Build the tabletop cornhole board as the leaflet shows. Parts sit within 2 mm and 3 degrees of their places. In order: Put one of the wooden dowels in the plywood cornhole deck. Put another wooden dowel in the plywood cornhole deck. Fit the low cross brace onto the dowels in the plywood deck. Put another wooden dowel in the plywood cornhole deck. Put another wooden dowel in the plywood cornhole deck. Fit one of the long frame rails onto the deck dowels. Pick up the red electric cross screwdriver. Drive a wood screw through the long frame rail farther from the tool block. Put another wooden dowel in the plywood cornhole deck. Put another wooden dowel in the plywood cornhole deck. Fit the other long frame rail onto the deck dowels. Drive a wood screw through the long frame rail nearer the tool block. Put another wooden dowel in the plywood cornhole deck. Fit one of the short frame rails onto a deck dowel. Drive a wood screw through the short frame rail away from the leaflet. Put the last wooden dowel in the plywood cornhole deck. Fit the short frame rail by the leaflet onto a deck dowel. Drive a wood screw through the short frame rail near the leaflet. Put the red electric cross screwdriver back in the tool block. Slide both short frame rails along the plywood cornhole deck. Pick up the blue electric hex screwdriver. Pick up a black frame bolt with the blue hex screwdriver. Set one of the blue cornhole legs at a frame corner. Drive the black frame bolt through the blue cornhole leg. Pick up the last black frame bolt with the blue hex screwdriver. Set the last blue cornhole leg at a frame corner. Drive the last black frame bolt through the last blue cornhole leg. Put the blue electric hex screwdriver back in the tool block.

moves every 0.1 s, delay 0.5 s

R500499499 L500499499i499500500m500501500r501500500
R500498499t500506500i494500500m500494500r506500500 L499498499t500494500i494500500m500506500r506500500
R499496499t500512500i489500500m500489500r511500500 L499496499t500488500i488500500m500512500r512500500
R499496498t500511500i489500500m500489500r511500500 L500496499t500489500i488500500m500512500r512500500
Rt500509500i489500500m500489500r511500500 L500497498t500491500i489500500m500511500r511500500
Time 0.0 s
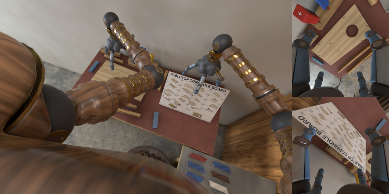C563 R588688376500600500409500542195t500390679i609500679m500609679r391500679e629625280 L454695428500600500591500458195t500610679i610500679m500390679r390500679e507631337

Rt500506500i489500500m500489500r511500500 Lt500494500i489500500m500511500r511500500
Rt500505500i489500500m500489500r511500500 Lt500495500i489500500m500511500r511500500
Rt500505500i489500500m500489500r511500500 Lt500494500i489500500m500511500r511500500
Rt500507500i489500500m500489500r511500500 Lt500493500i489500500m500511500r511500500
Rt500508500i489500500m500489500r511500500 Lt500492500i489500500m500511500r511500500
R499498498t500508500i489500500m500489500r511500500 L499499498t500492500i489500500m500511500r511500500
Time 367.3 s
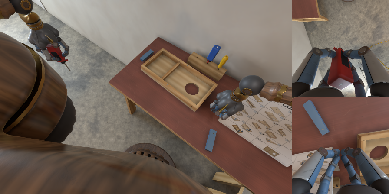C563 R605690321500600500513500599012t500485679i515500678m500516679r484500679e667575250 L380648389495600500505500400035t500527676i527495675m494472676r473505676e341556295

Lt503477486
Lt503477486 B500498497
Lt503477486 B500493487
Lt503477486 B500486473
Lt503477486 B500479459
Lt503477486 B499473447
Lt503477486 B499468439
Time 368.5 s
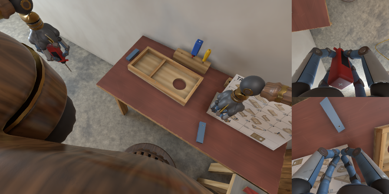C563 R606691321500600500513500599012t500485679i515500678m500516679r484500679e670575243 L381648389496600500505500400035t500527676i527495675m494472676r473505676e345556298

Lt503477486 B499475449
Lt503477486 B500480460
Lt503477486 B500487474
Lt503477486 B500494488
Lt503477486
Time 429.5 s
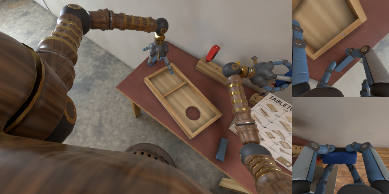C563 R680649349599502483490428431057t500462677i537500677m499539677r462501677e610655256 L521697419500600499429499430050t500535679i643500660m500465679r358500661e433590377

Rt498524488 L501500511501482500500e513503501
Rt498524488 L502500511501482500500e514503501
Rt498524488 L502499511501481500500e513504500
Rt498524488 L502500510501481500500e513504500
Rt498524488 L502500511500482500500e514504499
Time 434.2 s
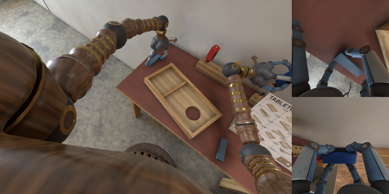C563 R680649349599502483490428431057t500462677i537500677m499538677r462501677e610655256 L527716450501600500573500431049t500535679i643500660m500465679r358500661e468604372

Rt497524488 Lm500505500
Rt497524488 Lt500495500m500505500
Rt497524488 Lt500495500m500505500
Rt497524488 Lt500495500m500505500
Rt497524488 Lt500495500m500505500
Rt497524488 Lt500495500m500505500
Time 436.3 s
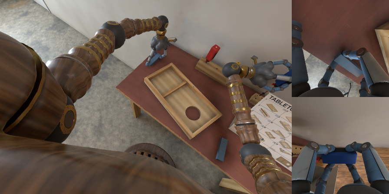C563 R680649349599502483490428431057t500462677i537500677m499538677r462501677e610655256 L525711449500600501573500431032t500525679i640500662m500473679r363500665e461602373

Rt497524488 L483479482e474492501
Rt497524488 L482482480e473493499
Rt497524488 L481486478e474494498
Rt497524488 L480489478e475495497
Rt497524488 L480492478e477498496
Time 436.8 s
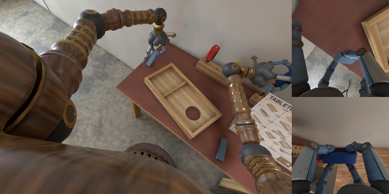C563 R680649349599502483489428431057t500462677i537500677m499538677r462501677e610655256 L519697442500600501573501431032t500525679i640500662m500473678r363500665e442593377

Rt497524488 L482496479e480500495
Rt497524488 L485498483e485500496
Rt497524488 L491499490
Rt497524488
Rt497524488 L500500499
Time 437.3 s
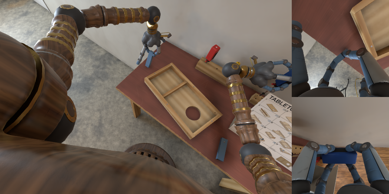C563 R680649349599501483489428431057t500462677i537500677m499538677r462501677e610655256 L509690431501600501573500431032t500525679i640500662m500474678r363500665e424589375

Rt497524488
Rt497524488 L500499498
Rt497524488
Rt497524488
Rt497524488
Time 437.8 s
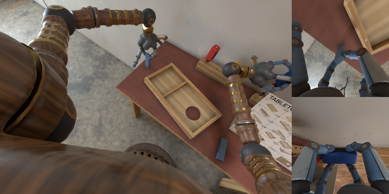C563 R680649349599502483489428431057t500462677i537500677m499538677r462501677e610655256 L505689426501600501573500431032t500525679i640500662m500474678r363500665e418589374

Rt497524488
Rt497524488
Rt497524488 L500499499
Rt497524488m520463477 L501500499
Rt497524488
Rt497524488 L500499499
Rt497524488
Rt497524488
Rt497524488 L504499503
Rt497524488 L512500512
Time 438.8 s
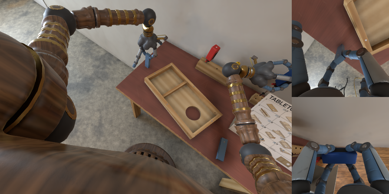C563 R680649349599502483489428431057t500462677i537500677m499538677r462501677e610655256 L505689426501600500573500431032t500525679i640500662m500474678r363500665e418589374

Rt497524488 L519502519
Rt497524488 L522505522e538505507
Rt497524488 L522508521e540505506
Rt497524488 L521511521e542509504
Rt497524488 L519515519e541511501
Rt497524488 L517519517
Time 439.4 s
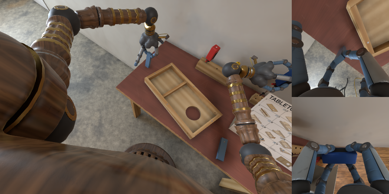C563 R680649349599502483490428431057t500462677i537500677m499538677r462501677e610655256 L510690432501600500573500431032t500525679i640500662m500474678r363500665e426590376

Rt497524488 L515523515
Rt497524488i468519481 L513526514
Rt497524488 L510526511
Rt497524488 L507523507
Rt497524488 L504520503
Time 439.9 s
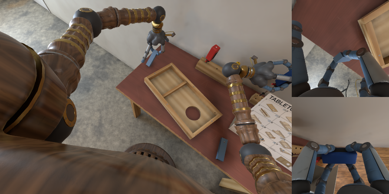C563 R680649349599502483490428431057t500462677i537500677m499538677r462501677e610655256 L521698443500600499573499431032t500525679i640500662m500474678r363500665e446595377

Rt497524488 L502516501
Rt497524488 L501511500
Rt497524488 L499504499
Rt497524488 L499500498
Rt497524488
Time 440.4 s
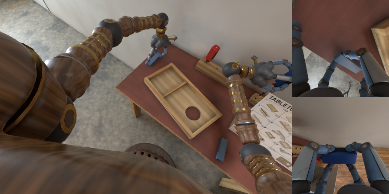C563 R680649349599502483490428431057t500462677i537500677m499538677r462501677e610655256 L526712449500600500573499431032t500525679i640500662m500474678r363500665e464603373

Rt497524488
Rt497524488 L497498496t500496498i499500501m500505498r495500496
Rt497524488 L493498492t500493497i493500505m500509497r498500498
Rt497524488 L491498489t500492496i492500506m500511495r502500502
Rt497524488 L491498490i492500506r505500504e490498503
Rt497524488 L494499493i492500505r504500503
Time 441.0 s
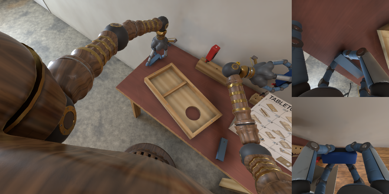C563 R680649349599502483490428431057t500462677i537500677m499538677r462501677e610655256 L527716450501600500573500431032t500525679i640500662m500474678r363500665e468605371

Rt497524488 L498499496i492500505r504500503
Rt497524488 L499499498i492500505
Rt497524488 Li491500505r503500502
Rt497524488
Rt497524488 Lt500496498i498500501m500506498r501500500
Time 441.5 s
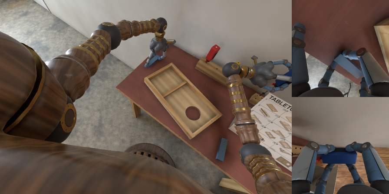C563 R680649349599502483489429431057t500462677i537500677m499538677r462501677e610655256 L524716446500600501573500431029t500524678i632500669m500475678r366500668e459604373

Rt497524488 Lt500499500i504500498m500501500r498500499
Rt497524488 Lt500501500i505500497m500499500
Rt497524488 Lt500502500m500498500r499500500
Rt497524488 Lt500502499i502500499m500498499r499500500
Rt497524488 Lt500503500m500497500
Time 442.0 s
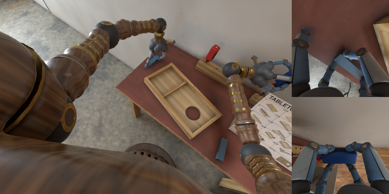C563 R680649349599502483490428431057t500462677i537500677m499538677r462501677e610655256 L523716446501600501573500431029t500524678i620500675m500475678r371500671e458604373

Rt497524488 Lt500507500i508500495m500493500r494500496
Rt497524488 Lt500507501i514500491r489500492
Rt497524488 Lt500506501i516500489r489500491
Rt497524488 Li512500490r491500492
Rt497524488 Lt500502500i507500494r494500495
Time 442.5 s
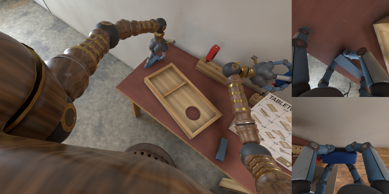C563 R680649349599502483490428431057t500462677i537500677m499538677r462501677e610655256 L523716446501600500573500431035t500527678i625500673m500472678r370500670e458604373

Rt497524488 Lt500502500i505500496
Rt497524488 Li503500497r498500498
Rt497524488 Li504500497
Rt497524488
Rt497524488 Lr496500496
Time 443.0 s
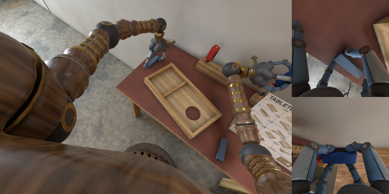C563 R680649349599502483490428431057t500462677i537500677m499538677r462501677e610655256 L523716446501600500573500431048t500534679i641500662m500466678r358500660e458604373

Rt497524488 Lr495500496
Rt497524488 Lt500500501
Rt497524488 L498498498
Rt497524488 Lr499500499
Rt497524488 L499499499
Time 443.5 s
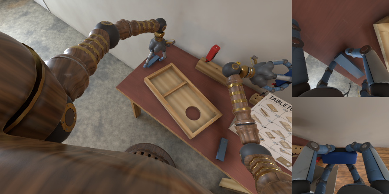C563 R680649349599502483490428431057t500462677i537500677m499538677r462501677e610655256 L523716446501600500573500431050t500535679i646500658m500466678r359500662e458604373

Rt497524488
R498498499t497524488 L500497498
R488495499500499500500t497524488 L499487498t500500499
R474492500500498500500t497524488e483508502 L497474497500499500500
R462490500500497499500t497524488e477511501 L486471489500498500500
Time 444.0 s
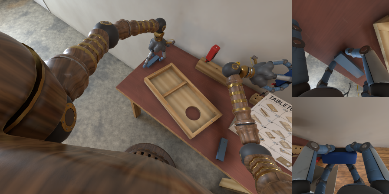C563 R680649349599502483490428431057t500462677i537500677m499538677r462501677e610655256 L523715446501600500573500431050t500535679i645500659m500466678r354500658e458604373

R455488500500496499500t497524488e473512501 L474475479500497500500
R452487501500496499500t497524488m521466479e474510502 L467481472499496500500
R452488500500497500500t497524488i468521481e473509503 L464486470499496500500
R455489496500496500500t497524488e474510499 L463489469499496500500
R456490491500495499500t497524488 L464490469499496500500
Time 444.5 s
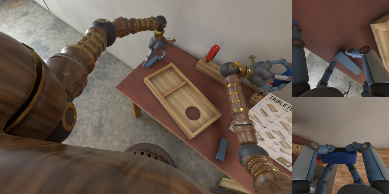C563 R672647349599502486491428431055t500462677i537498677m498537676r462501677e603659255 L522708445500600501573500432049t500535679i645500659m500466678r354500658e448599375

R459491482500496499500t497524488 L465489469499496500500e458495489
R463493473500497499500t497524488m521466480 L466489470499496500500e461493488
R471495467500497499500t497524488 L473492476499497500500e472496490
R479498465500497499500t497524488 L482494483499498500500e483498493
R485499469500498499500t497524488 L491496490
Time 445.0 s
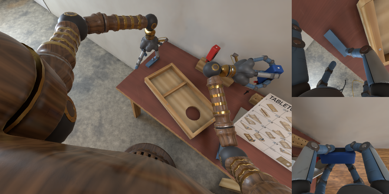C563 R647641350600502494497428430054t500462677i536498677m498536676r463502677e588666252 L504700430500600501578501437049t500535678i645500659m500466678r354500658e419594372

R490500475500499499500t497524488 L497498496499499501500
R495500484500499500500t497524488 L500500499
R498499493t497525488m521467480 L501500499499500500500
Rt497525488
Rt497524488
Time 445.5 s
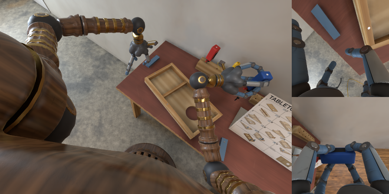C563 R630638335600502502502428430054t500462677i536498677m498536676r463502677e567674235 L489695418501600502581500442049t500535678i645500659m500466678r354500658e403591368

R501499498t497524488i467521481
Rt497525488
Rt497525488
R502501497t497525488
Rt497525488 L501499499
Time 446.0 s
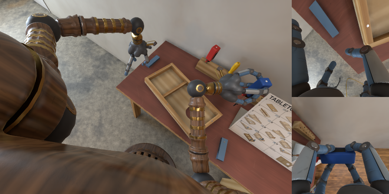C563 R628639330600502503503428431054t500462677i536498677m498536676r463502677e560675230 L489696418501600500582500442049t500535678i645500659m500466678r354500658e403592367

Rt497525488
Rt497525488
Rt497525488
Rt497525488m521467481
Rt497525488 B499502496
Rt497525488 B496506487
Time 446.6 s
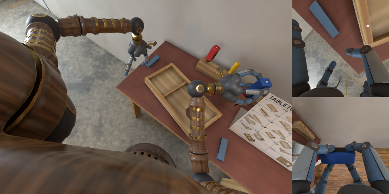C563 R628639330600502503503428431054t500462677i536498677m498536676r462502677e559675230 L489696418501600500582500442049t500535678i645500659m500466678r354500658e403592368

Rt497525488 B493511477
Rt497525488 L500498498 B491515469
Rt497525488 B489519461
Rt497525488 B487523453
Rt497525488 B485526446
Rt497525488 B484529439
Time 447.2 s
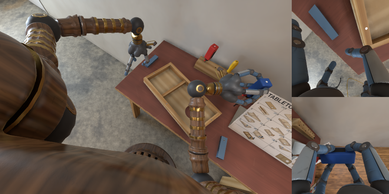C563 R628639329600502503503428431054t500462677i536498677m498536676r462502677e558675229 L489696418501600500582500442049t500535678i645500659m500466678r354500658e403592367

Rt497525487i467521480 B482531434
Rt497525487 B481533429
Rt497525487 B481535426
Rt497525487 B480537423
Rt497525487 B479538421
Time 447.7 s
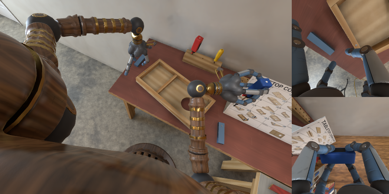C563 R628639330600502503503428431054t500462677i536498677m498536676r462502677e559675230 L489696418501600500582499442049t500535678i645500659m500466678r354500658e403592368

Rt497525487 B479538421
Rt497525487 B480538422
Rt497525487m521468481 B480537424
Rt497525487 B481535426
Rt497525487 B482533430
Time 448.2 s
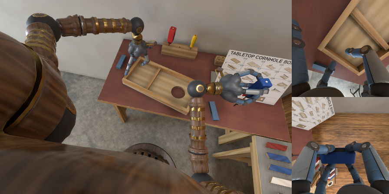C563 R628639330600502503503428431054t500462677i536498677m498536676r462502677e559675230 L489696418501600500582500442049t500535678i645500659m500466678r354500658e403592368

Rt497525487 B483531435
Rt497525487 B484528441
Rt497525487 B486524447
Rt497525487 B488521455
Rt497525487 B489518463
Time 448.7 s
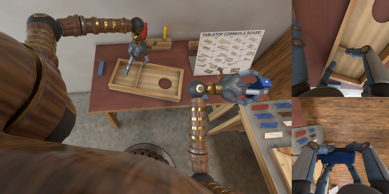C563 R628639330600502503503428431054t500462677i536498677m498536676r462502677e559675230 L489696418501600500582500442049t500535678i645500659m500466678r354500658e404592368

Rt497525487 B491514471
Rt497525487 B494509480
Rt497525487 B497505489
Rt497525487
Rt497525487
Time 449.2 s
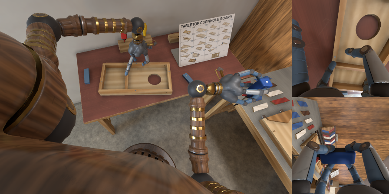C563 R628639330600502503503428431054t500463677i536498677m498536676r462502677e559675230 L489696418500600500582500442049t500535678i645500659m500466678r354500658e404592368

Rt497525488m521468482
Rt497525488
Rt497525488
Rt497525488
Rt497525488
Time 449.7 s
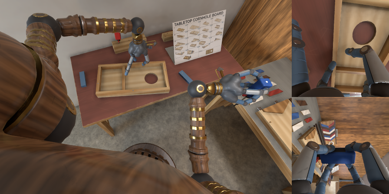C563 R628639330600502503503428431054t500463677i536498677m498536676r462502677e559675230 L489696418500600500582500442049t500535678i645500659m500466678r354500658e404592368

Rt497525488
Rt497525488
Rt497525488
Rt497525487 L496499497500502500500
Rt497525487 L488499494500507500500
Rt497525487 L481499492500512500500
